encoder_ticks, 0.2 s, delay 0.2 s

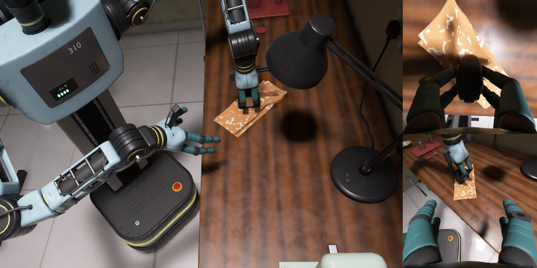R joints 62 22 -72 106 79 -52 79, 398 149 150, -1 79 -62, 100 -5 -7, 112, tips 19 -66 131, 19 66 131, -19 65 131, -19 -66 131. L joints -21 121 -11 122 96 -47 172, 363 392 41, 3 4 -100, 74 -67 0, 25, tips 19 20 130, 19 -21 131, -19 -21 131, -19 20 131. Torso joints 641. Camera 846 -116 854, -49 31 -81, 68 72 -14
2750,2295,1226,3255,2945,1456,2948,112,19,-66,131,19,66,131,-19,65,131,-19,-66,131,1811,3419,1925,3439,3144,1515,4001,25,19,20,130,19,-21,131,-19,-21,131,-19,20,131,641

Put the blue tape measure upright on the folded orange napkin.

2750,2295,1226,3255,2945,1456,2948,112,19,-66,131,19,66,132,-19,65,131,-19,-66,131,1809,3419,1925,3439,3142,1516,4002,29,19,23,130,19,-24,131,-19,-24,131,-19,24,131,641
